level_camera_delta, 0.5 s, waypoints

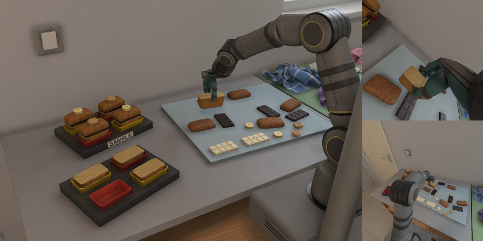R 103 580 1153, 0 100 1, -31 -1 95, 35, tips 13 15 104, 17 63 105, 4 63 105. Base. Camera 693, 0 51 86, 100 -1 0

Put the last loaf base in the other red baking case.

R421499383500483499484t501506499i500497500m500498500
